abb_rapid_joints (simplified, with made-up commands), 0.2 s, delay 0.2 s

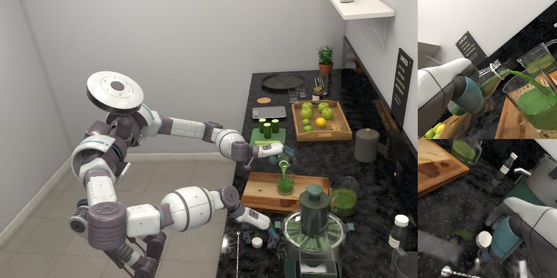R joints 138 64 -121 114 -124 56 -111, 739 -323 20, 0 0 -100, 100 -8 0, 64, tips 21 16 153, 30 100 155, 6 100 154. L joints 87 35 -63 110 -10 -79 68, 874 98 112, 68 16 -72, -72 -5 -69, 5, tips 21 -41 152, 29 -72 153, 6 -62 153. Torso joints 409. Camera 835 -1413 1091, -19 86 -48, 98 16 -11
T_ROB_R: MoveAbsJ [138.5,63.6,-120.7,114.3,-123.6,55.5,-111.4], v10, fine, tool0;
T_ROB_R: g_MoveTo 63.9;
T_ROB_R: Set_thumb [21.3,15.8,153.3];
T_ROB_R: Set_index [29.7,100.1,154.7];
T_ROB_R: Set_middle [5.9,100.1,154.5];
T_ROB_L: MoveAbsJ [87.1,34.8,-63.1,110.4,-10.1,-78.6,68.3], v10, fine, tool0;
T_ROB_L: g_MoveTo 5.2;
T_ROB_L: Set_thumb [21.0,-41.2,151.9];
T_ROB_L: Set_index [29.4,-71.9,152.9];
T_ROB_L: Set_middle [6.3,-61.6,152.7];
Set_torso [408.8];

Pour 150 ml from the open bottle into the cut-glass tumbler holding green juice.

T_ROB_R: MoveAbsJ [138.4,63.6,-120.8,114.2,-123.6,55.6,-111.4], v10, fine, tool0;
T_ROB_R: g_MoveTo 64.2;
T_ROB_R: Set_thumb [22.0,15.8,153.3];
T_ROB_R: Set_index [30.3,99.9,155.0];
T_ROB_R: Set_middle [5.9,100.5,154.5];
T_ROB_L: MoveAbsJ [87.4,34.7,-63.5,110.3,-10.3,-78.8,67.5], v10, fine, tool0;
T_ROB_L: g_MoveTo 0.0;
T_ROB_L: Set_thumb [22.8,-52.6,149.1];
T_ROB_L: Set_index [29.9,-67.6,152.3];
T_ROB_L: Set_middle [6.3,-61.5,152.6];
